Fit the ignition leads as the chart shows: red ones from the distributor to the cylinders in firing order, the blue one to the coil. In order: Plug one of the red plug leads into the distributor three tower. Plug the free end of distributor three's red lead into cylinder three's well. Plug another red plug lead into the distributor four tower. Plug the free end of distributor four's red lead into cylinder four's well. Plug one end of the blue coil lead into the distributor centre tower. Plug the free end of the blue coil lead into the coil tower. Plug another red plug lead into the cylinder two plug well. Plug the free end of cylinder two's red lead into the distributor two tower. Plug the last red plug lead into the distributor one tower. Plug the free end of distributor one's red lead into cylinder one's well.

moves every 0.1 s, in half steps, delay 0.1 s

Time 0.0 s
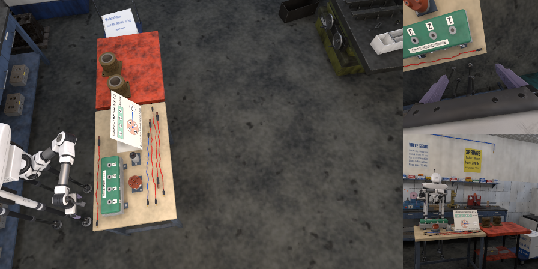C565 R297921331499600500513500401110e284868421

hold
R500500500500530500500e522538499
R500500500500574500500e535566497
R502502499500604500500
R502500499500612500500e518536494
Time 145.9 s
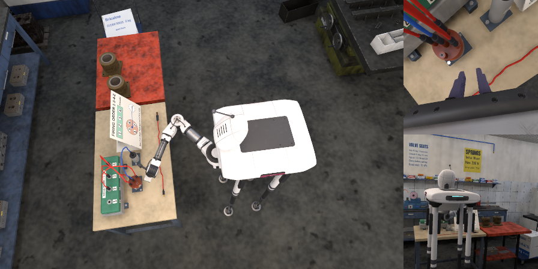C565 R385972394466593512534501594025e447908468

R524514492490530475500
R524514492488530477500
R523512491488528477500
R523510491486528478500
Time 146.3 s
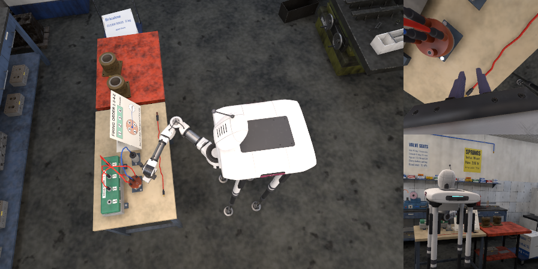C565 R391975392485599509554500584025e444913466

R523510491485528479500e503522500
R523510491483528480500e508522507
R523510488483528480500e509524509
R522508489481528481500
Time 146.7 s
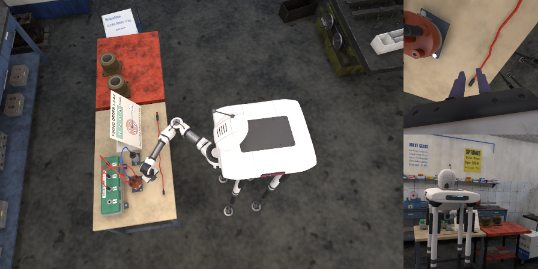C565 R396977390501600498570500571025e445917466

R520502490480528483500
R522506489478528484500
R521506487479528485500
R521504487478528487500
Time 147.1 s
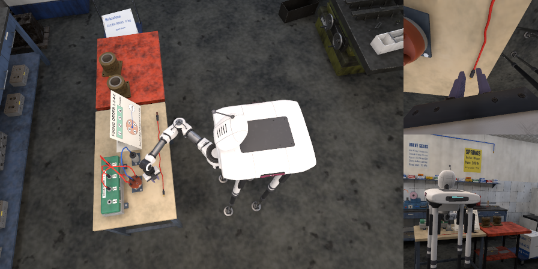C565 R400979388512598482583500555025e448924469

R521502487478528487500
R519500489476528488500
R517502490476528490500
R517502490476528490500
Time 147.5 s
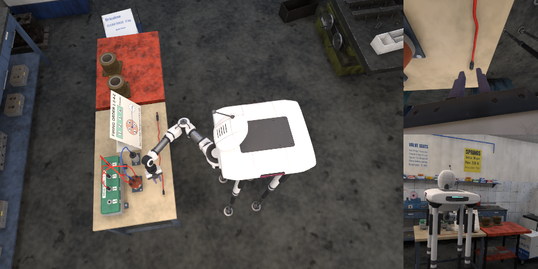C565 R404979385514592463593500537025e455933473

R517500490474528492500e552540517
R516500488475528493500
R516500488474528494500
R516506488475528496500
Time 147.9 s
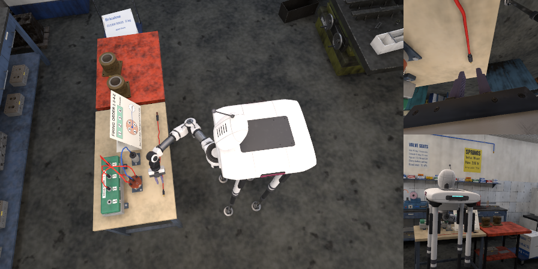C565 R408980383510583445599500517025e466942477

R513512488476528498500
R511536485480522500500
R505560484484514499500
R504562485492506499500
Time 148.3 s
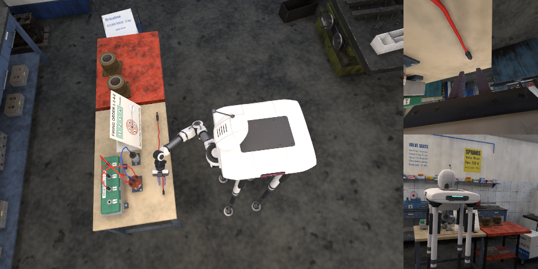C565 R411985380499572431600500499025e479954478

R500546490e510520493
R499524496
hold
hold
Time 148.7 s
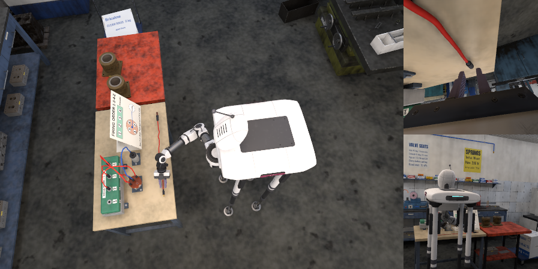C565 R411994378499571429600499498025e483960475

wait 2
R499512478501490502503e479496485
R497524458500478503500e458500473
R498530460498480501500
R500532476500488500500
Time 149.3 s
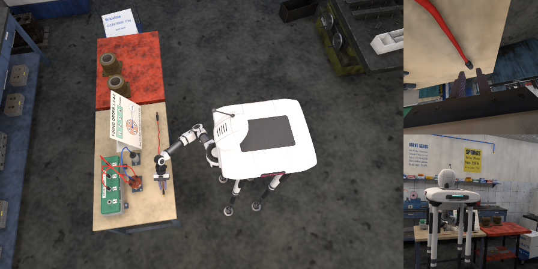C565 R410996374503571430600500505025e478960473

R501528487500496500503
R501524494500500500495
R500514497500500500500
hold
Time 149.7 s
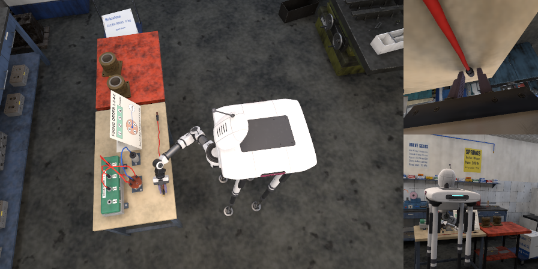C565 R410999370507571430599500511028e476962470

R500502500500500500505
R497502500500500500490
R497502500500500500476
hold
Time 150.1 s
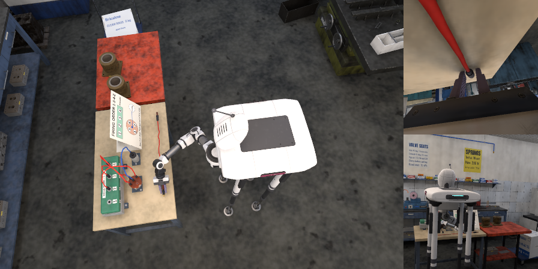C565 R410999370508571430599500511023e476962469

hold
hold
hold
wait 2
R501464502508494501500
